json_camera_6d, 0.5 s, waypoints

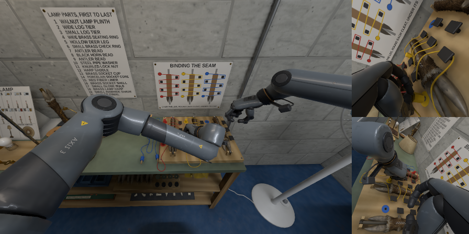R 271 21 534, 0 76 64, -90 -29 34, 4, tips 18 32 107, 25 60 109, 6 44 75, -13 40 67. L 60 120 620, -41 67 63, 11 71 -69, 0, tips 14 -41 105, 24 -50 106, 6 -45 63, -14 -43 56. Base. Head 0 40. Camera 1282, 0 -77 -64
{"right": {"position": [0.271, 0.021, 0.534], "rotation": [-0.444, 0.576, -0.686, -0.896, -0.288, 0.338], "gripper": 0.004, "thumb": [0.018, 0.032, 0.107], "index": [0.025, 0.060, 0.109], "middle": [0.006, 0.044, 0.075], "ring": [-0.013, 0.040, 0.067]}, "left": {"position": [0.060, 0.120, 0.620], "rotation": [0.907, 0.212, 0.363, 0.109, 0.715, -0.691], "gripper": 0.000, "thumb": [0.014, -0.041, 0.105], "index": [0.024, -0.050, 0.106], "middle": [0.006, -0.045, 0.063], "ring": [-0.014, -0.043, 0.056]}, "base": [0.000, 0.000, 0.000], "head": [-0.001, 0.697]}

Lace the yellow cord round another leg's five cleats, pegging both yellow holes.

{"right": {"position": [0.270, 0.020, 0.537], "rotation": [-0.444, 0.574, -0.688, -0.896, -0.287, 0.339], "gripper": 0.004, "thumb": [0.018, 0.032, 0.107], "index": [0.025, 0.060, 0.109], "middle": [0.006, 0.043, 0.075], "ring": [-0.013, 0.040, 0.067]}, "left": {"position": [0.051, 0.134, 0.626], "rotation": [0.900, 0.234, 0.369, 0.107, 0.701, -0.705], "gripper": 0.000, "thumb": [0.018, -0.047, 0.104], "index": [0.023, -0.043, 0.104], "middle": [0.006, -0.045, 0.063], "ring": [-0.013, -0.043, 0.056]}, "base": [0.000, 0.000, 0.000], "head": [-0.002, 0.697]}
